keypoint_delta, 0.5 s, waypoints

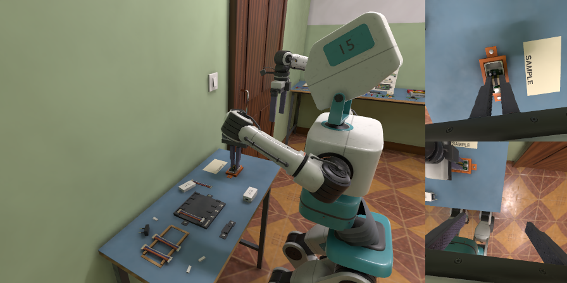R 305 364 1073, 0 100 0, 53 0 85, 128. L 103 600 1003, 0 100 1, -86 0 50, 15. Base. Camera 635, -1 42 91, 100 1 0

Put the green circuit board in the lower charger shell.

R500500500 L500500500473500517527500483 B500500500
